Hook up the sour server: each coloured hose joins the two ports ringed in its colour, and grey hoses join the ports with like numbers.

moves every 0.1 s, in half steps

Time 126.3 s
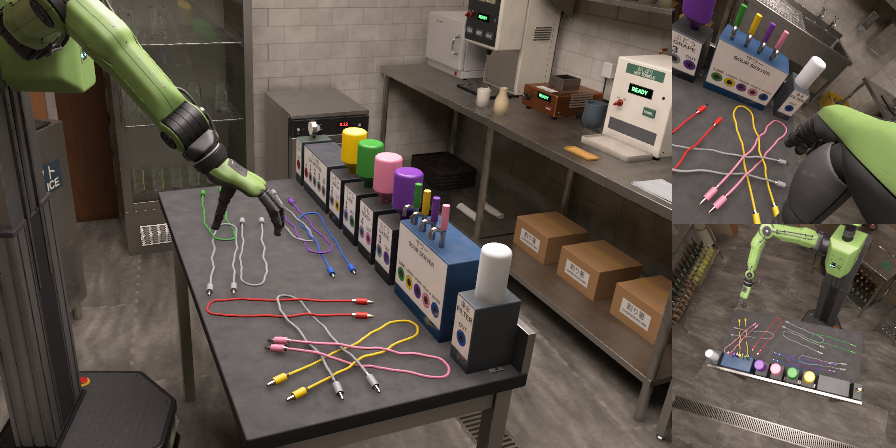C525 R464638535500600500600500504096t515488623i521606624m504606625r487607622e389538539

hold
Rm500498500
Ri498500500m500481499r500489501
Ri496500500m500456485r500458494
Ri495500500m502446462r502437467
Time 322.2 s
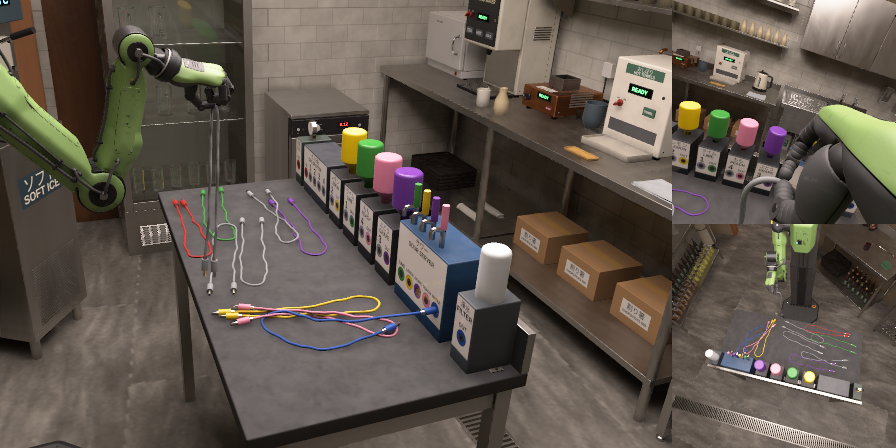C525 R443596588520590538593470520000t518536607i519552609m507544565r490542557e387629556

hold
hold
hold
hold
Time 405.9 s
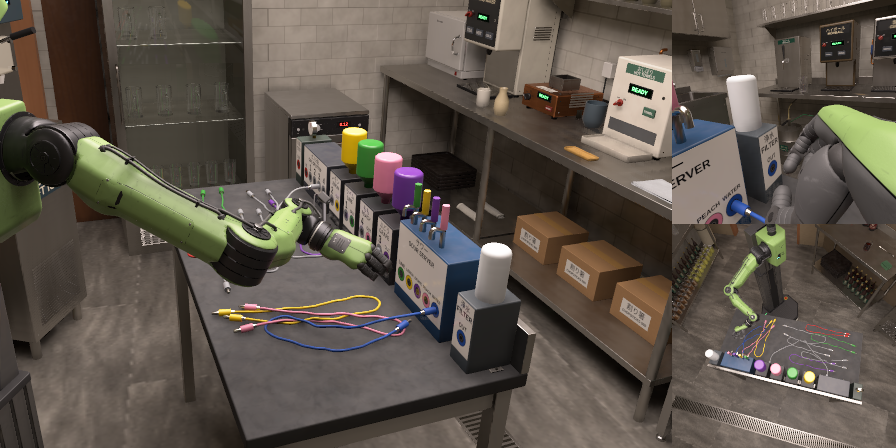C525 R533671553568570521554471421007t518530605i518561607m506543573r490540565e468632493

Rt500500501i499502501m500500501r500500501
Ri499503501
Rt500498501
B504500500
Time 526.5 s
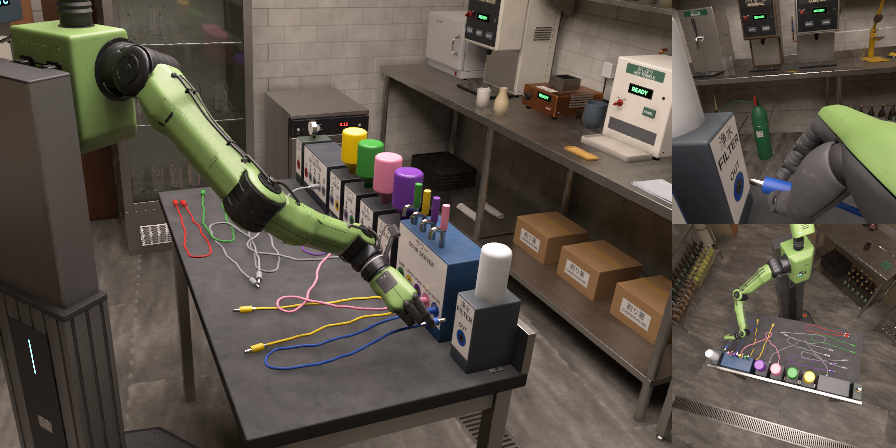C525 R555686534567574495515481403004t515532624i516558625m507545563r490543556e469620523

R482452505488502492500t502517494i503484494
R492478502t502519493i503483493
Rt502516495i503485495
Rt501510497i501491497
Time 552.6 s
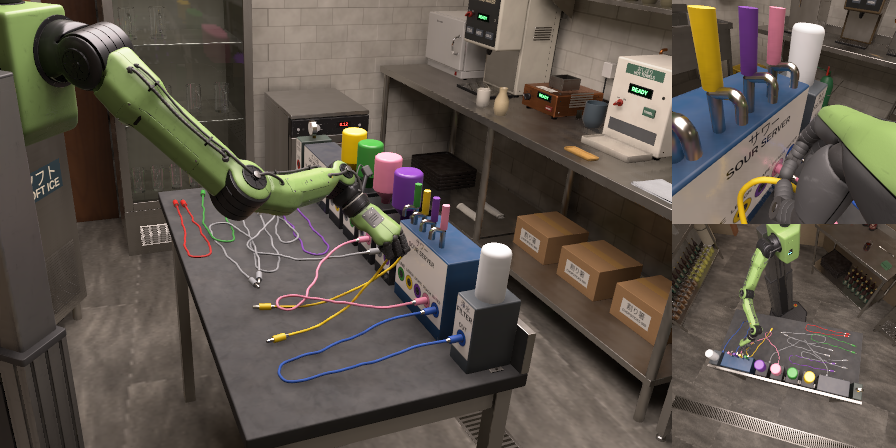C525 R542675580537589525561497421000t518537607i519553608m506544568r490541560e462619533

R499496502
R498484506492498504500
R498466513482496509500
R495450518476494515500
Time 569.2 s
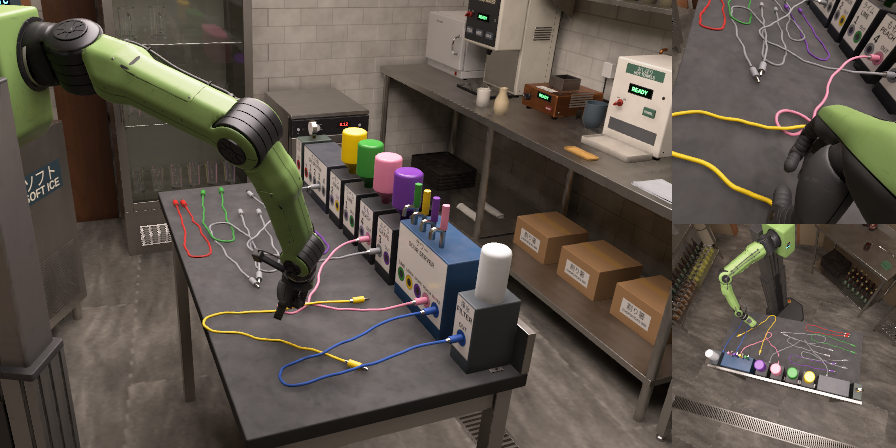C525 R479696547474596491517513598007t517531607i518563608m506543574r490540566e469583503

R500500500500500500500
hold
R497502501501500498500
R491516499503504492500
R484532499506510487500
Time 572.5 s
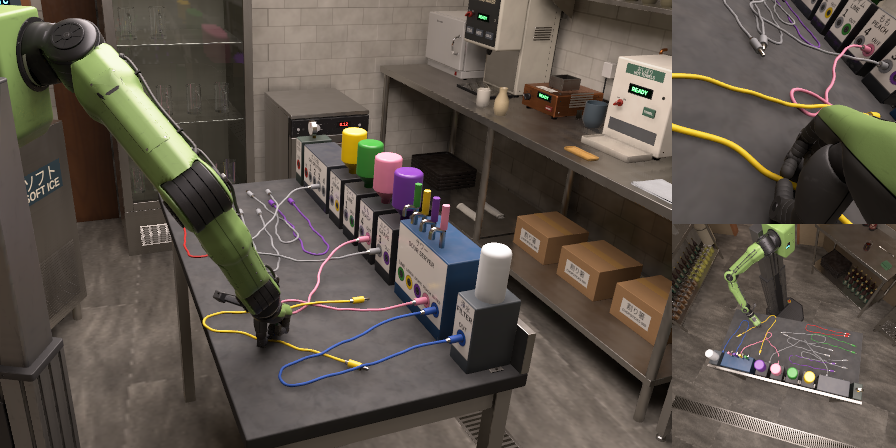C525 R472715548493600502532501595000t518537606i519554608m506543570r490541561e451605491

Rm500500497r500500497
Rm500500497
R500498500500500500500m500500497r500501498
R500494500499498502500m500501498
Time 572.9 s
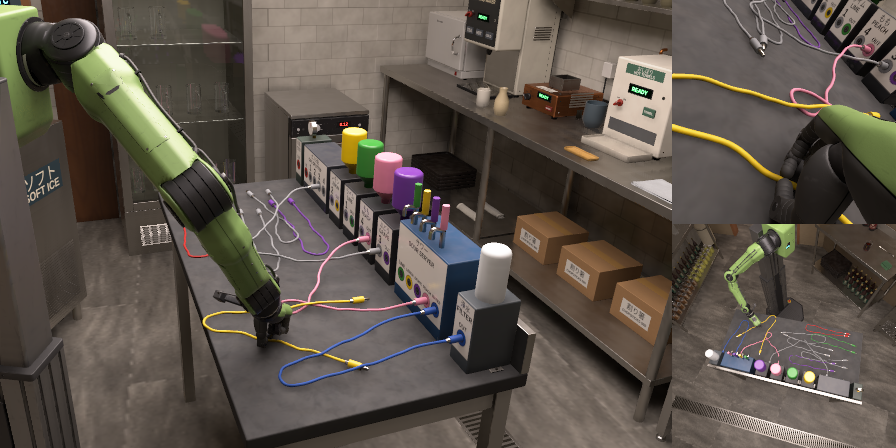C525 R472715548493600502532501595000t518537607i519554608m507544566r490541558e451605491

R498488499m500501498r500501499
R500480500498496503500r500501499
R502472501497496505500
R501466503494496508500
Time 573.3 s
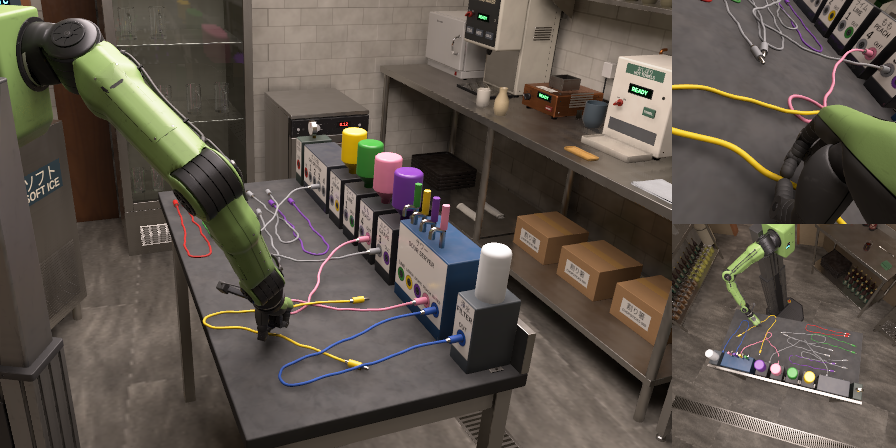C525 R472710548489599499529504595000t518537607i519554608m507544564r490542557e455600491

R500464500492494509500
R500476500
hold
hold
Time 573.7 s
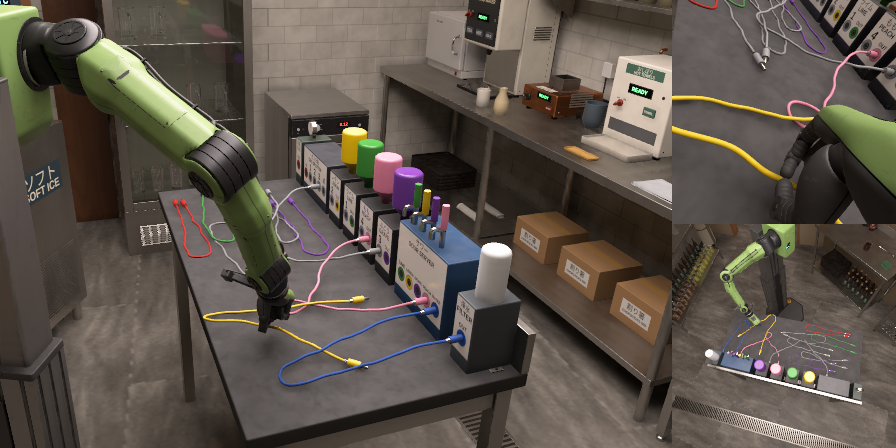C525 R472706548486599496527508596000t518537607i519554608m507544564r490542557e460593494

hold
R481508507503502499500
R461516515506502499500
R444520523507502497500
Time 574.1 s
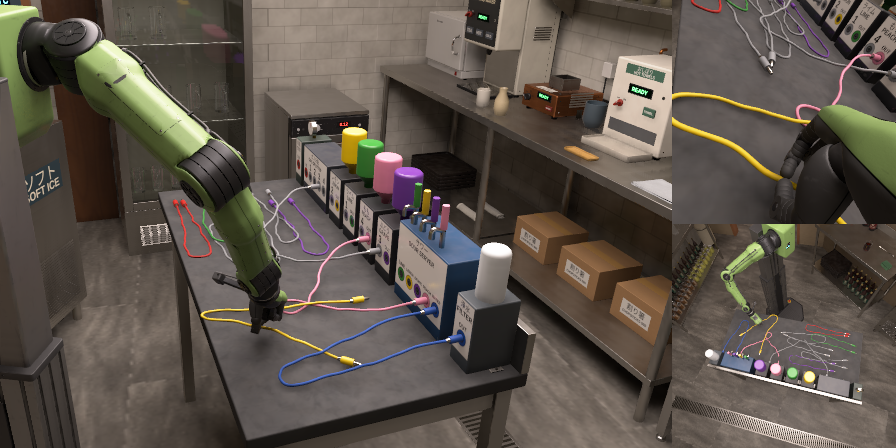C525 R466708550487599499528505596000t518537607i519554608m507544564r490542557e457597492

R436520527507504497500
R437516530505504496500
R441510531505502496500
R452504528
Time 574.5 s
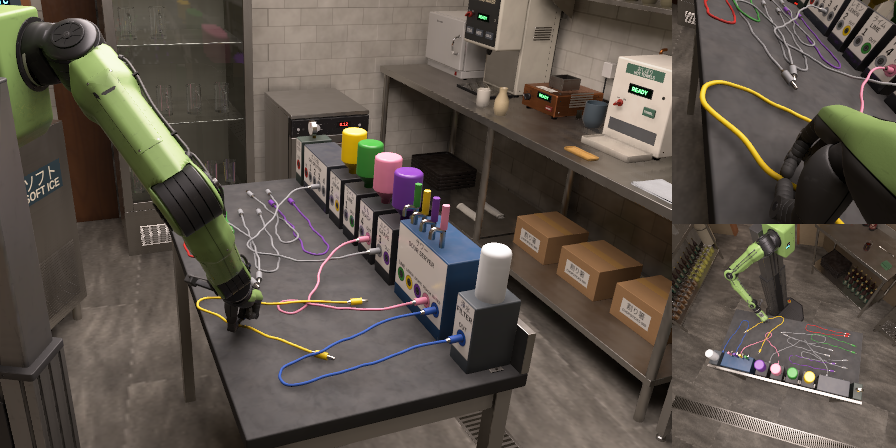C525 R453712557489599503530500595000t518538607i519554608m507544564r490542557e448606487

R464500522503500499500
R480500513
hold
hold
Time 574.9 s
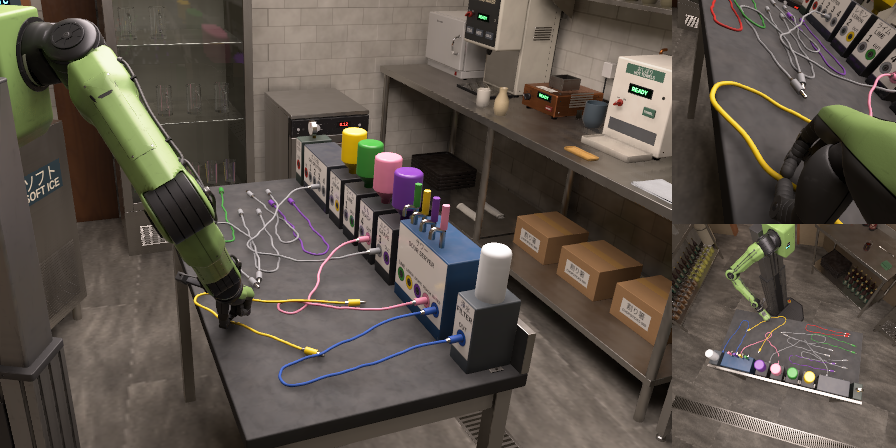C525 R450712559490599504530499595000t518538607i519554608m507544564r490542557e444609487

hold
hold
R501496498497488493500
R502492497497478486500
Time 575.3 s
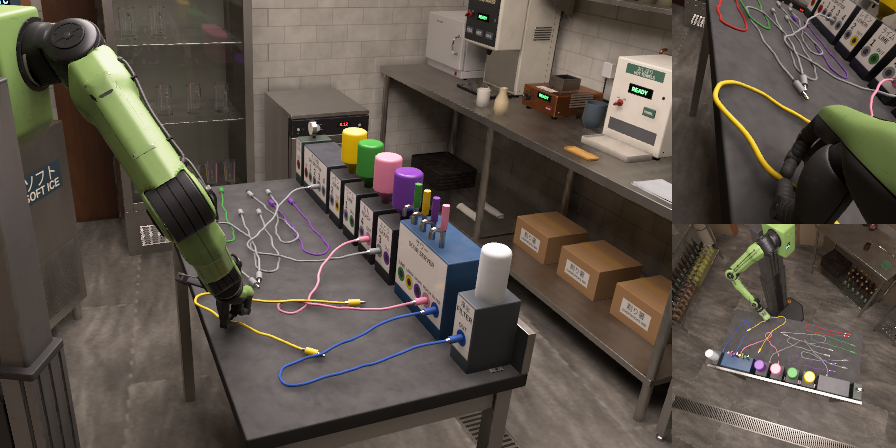C525 R450711559493600503525499597000t518538607i519554608m507544564r490542557e445608487

R502492497497476483500
R501496498497476483500
R503500499498478484500
R504500498500478486500
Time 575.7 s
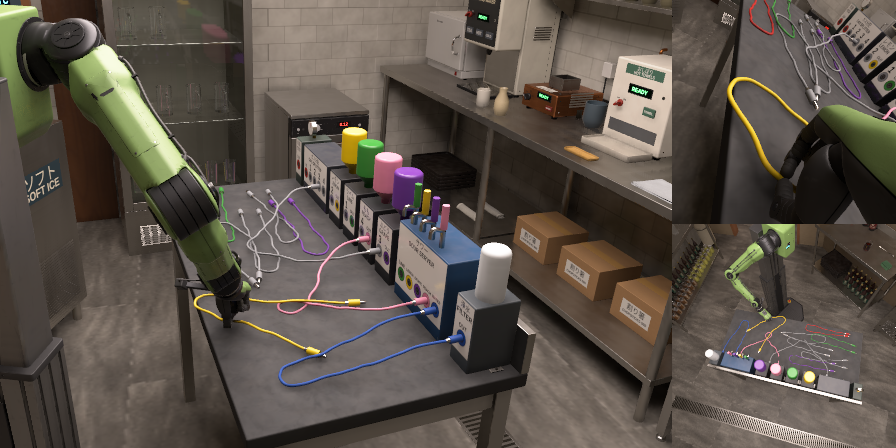C525 R451711559505600501507499600000t518538607i519554608m507544564r490542557e446607487

R504498498502478487500
R503498495503478488500
R503500495503478488500
R503500495503478488500
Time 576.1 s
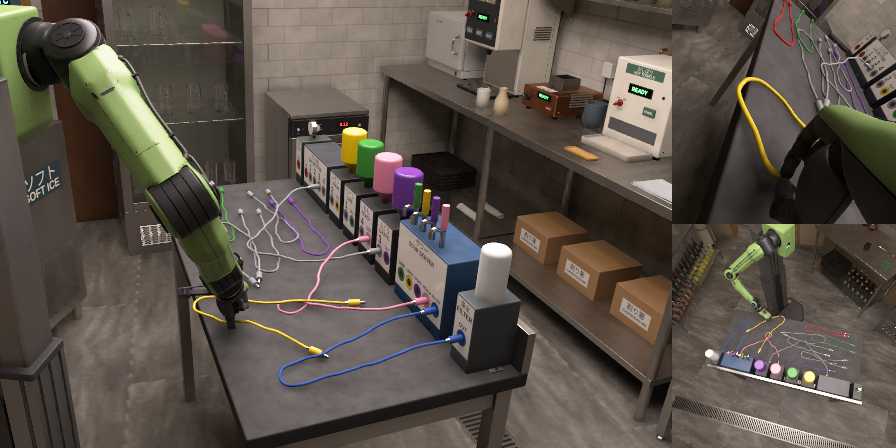C525 R452710558514599504490497599000t518538607i519554608m507544564r490542557e446606486

R502500497503478488500
R502500497503480488500
R501500498502488494500
hold
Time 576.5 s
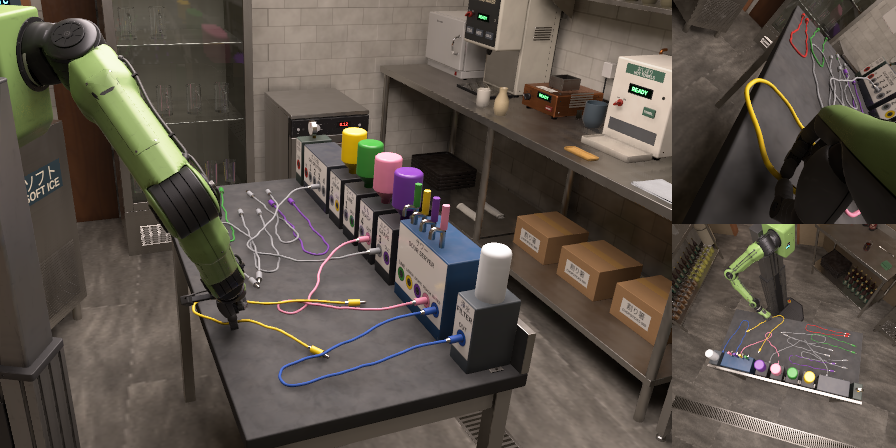C525 R453710558520598508478496598000t518538607i519554608m507544564r490542557e446606486

hold
R500500500500500500500t500502499i500498499m500500501
Rt499492502i498508500m500499504r500499504
Rt498483501i497519500m500498508r500499505
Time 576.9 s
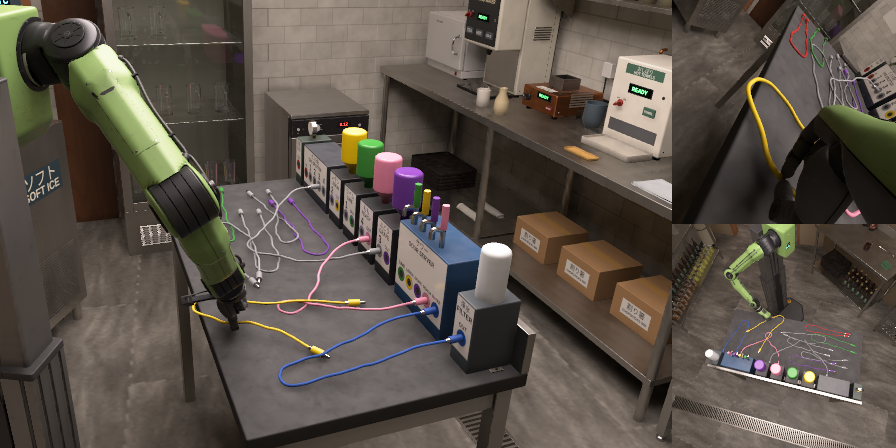C525 R453710558520598508478496598003t517533608i518558608m507544567r490542560e446606486

Rt498481500i497522499m500500505r500499506
Rt498486500i498515500m500500506r500499505
Rt499494499
Rt500498499
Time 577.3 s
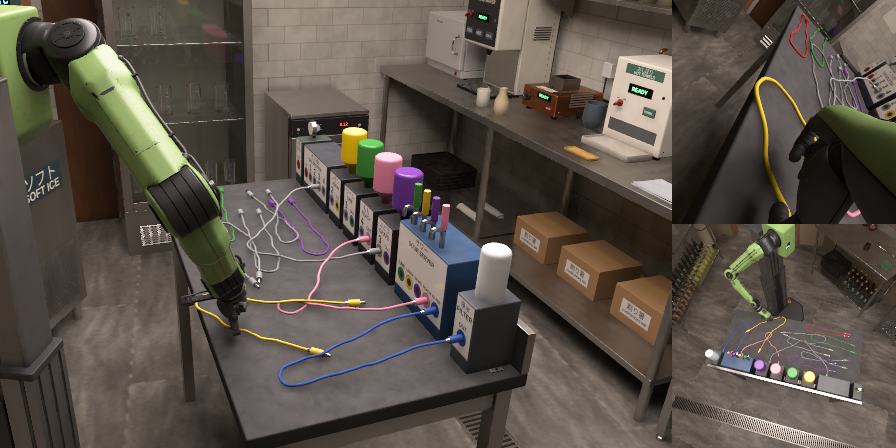C525 R453710558520598508478496598028t515517607i516577608m507543574r490540565e446606486

hold
hold
hold
R503480502493498500500
R506460506486498500500
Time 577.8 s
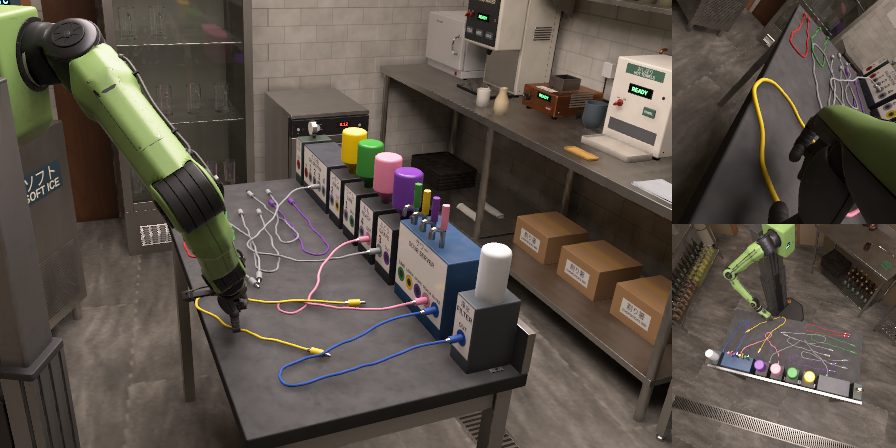C525 R454707558520598505477499597028t516517607i516577608m507543575r490540566e448604487

R502452511479500496500
R499450512476504489500
R494450508477506485500
R491450506478508483500
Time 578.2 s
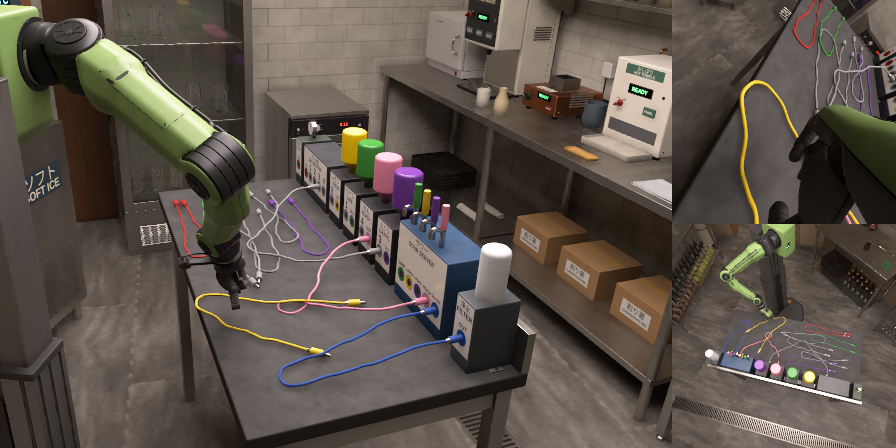C525 R453697559528595488482518597028t516517607i516577608m507543575r490540566e459594492

R492450502481508482500
R496454499485508483500
R498462496488506485500
R499470494491506489500
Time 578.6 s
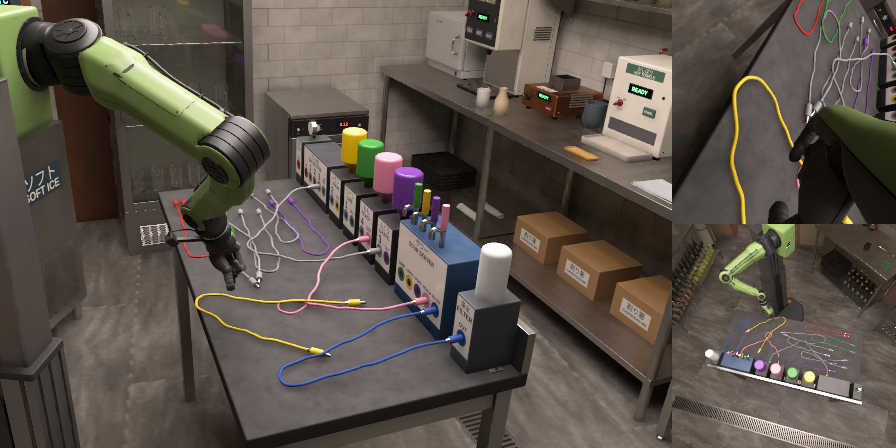C525 R453687559538589476490530595028t516517607i516577608m507543575r490540566e465589498

R498482496494504494500
hold
hold
hold
R498482503497502493500t501505500i501495500
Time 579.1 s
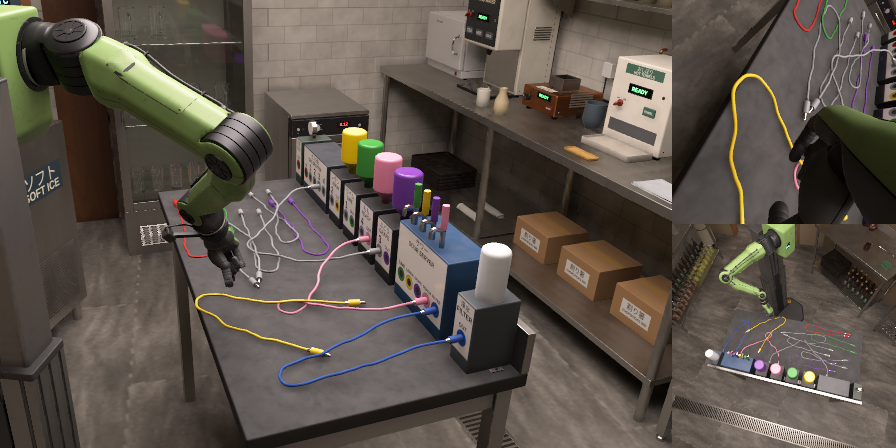C525 R453686558539588474491531595028t516517607i516577608m507543575r490540566e466588499

R497462508494504487500
R498446511496512485500i501495500
R502442508498520484500t500503500i500496500
R509454508503526485500
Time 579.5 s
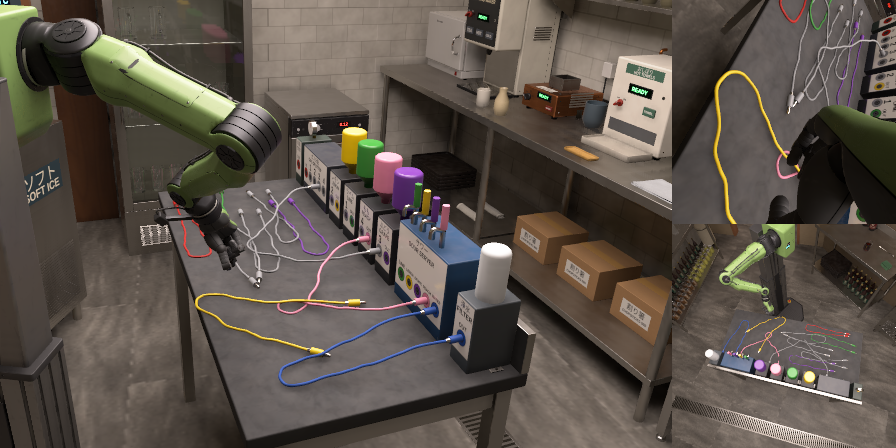C525 R453675560545583468503534594020t517522607i517571608m507543575r490540566e469584504

R514472507507532490500
R517484504511534495500
R520490506514534497500t500500499i500497499m500500499
R521494509514534497500t500501500i500500499m500501500
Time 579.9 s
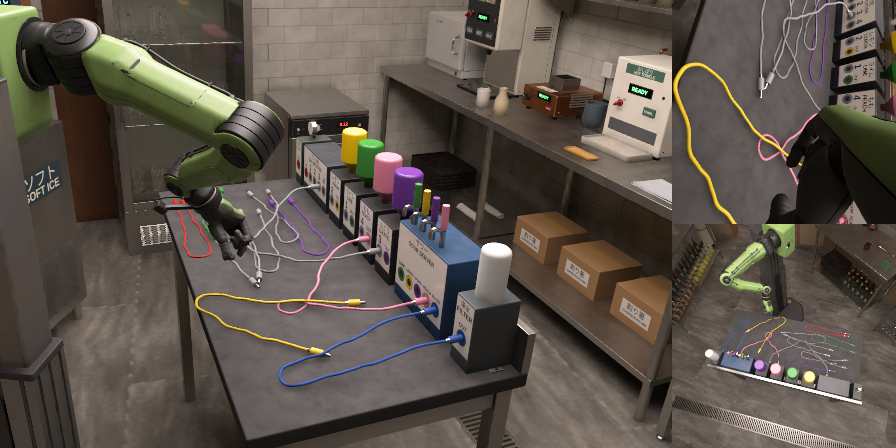C525 R456671561541584464528526592018t516523606i517569608m507543574r490540566e470584506

R518496509514532497500i500498499m500500499
R518494509514532497500i500501500m499500500
R517492507515530496500
R516494506514526497500
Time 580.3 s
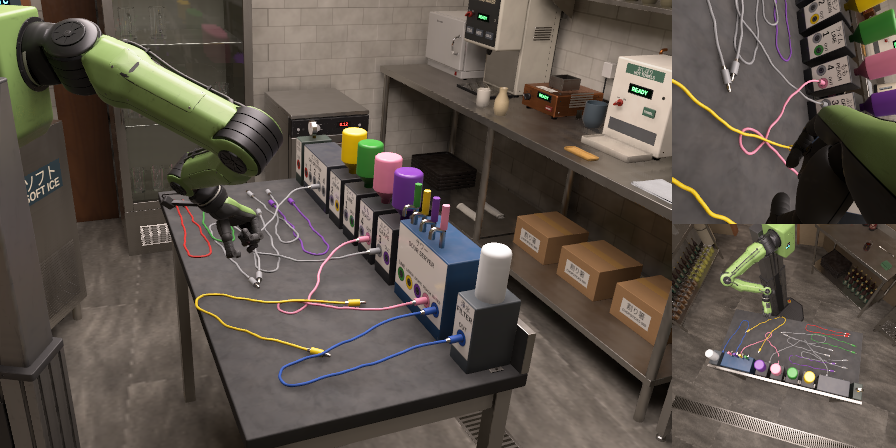C525 R460670562534587464551516585017t516524607i517569607m506543574r490540566e469587506

R513496506511522498500
R508496503m501500500
R502498501503504499500
hold
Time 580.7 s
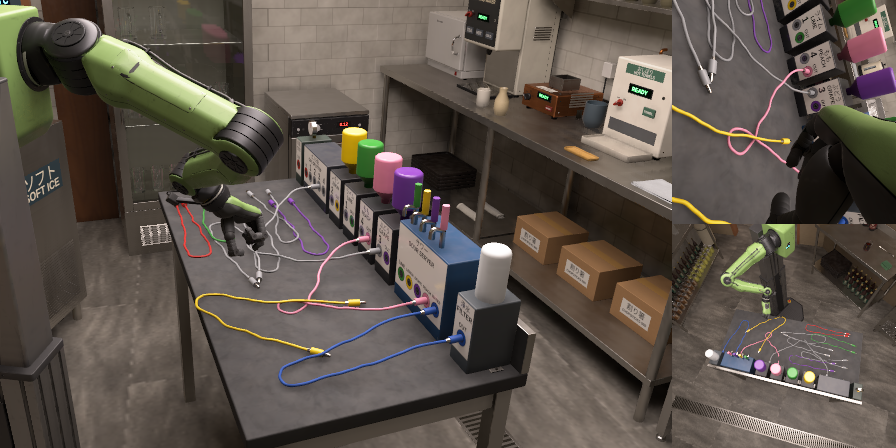C525 R461669563531589465559510580017t516524607i517569607m506543574r490540566e469587506

R500500500
Rt501500500i500501501
Rt501498503i499504506
Rt501489513i497515515
Rt502479517i498527516
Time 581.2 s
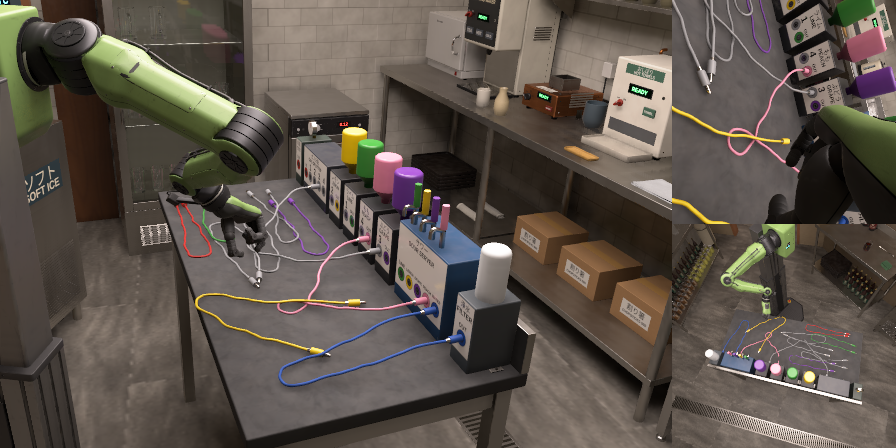C525 R462669563531589465559510580024t517521612i516576616m507543574r490540566e469587506

Rt497471512i499529508
Rt499478505i501518501
Rt499486500
Rt499495499i500502500
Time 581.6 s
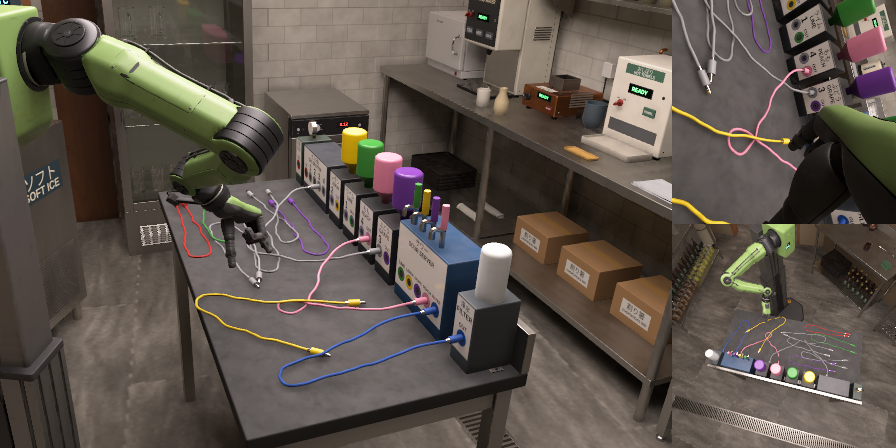C525 R462669563531589465559510580068t517491624i515604624m507543574r490540566e469587506

Rt498496499
Rt499498499
Rt499512501i500492502
Rt500516501i500483502
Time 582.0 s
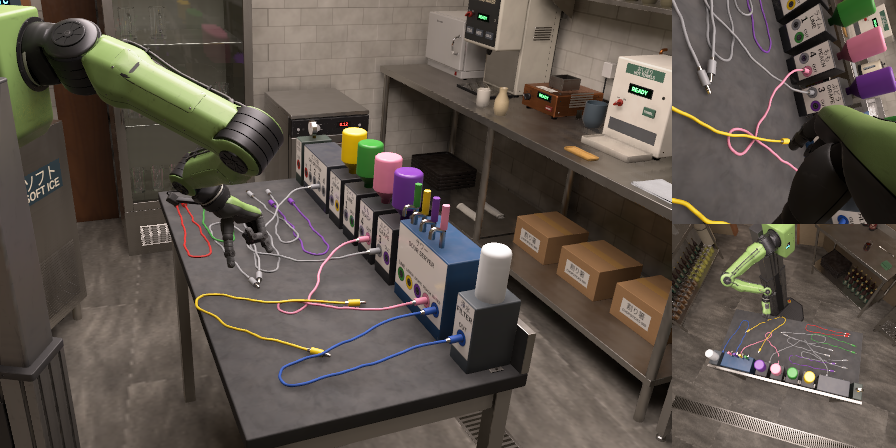C525 R462669563531589465559510580067t515492624i515603624m507543574r490540566e469587506

Rt500515501i500483502
Rt500512500i500489500
Rt500513500i500490500
Rt500513500i500490500
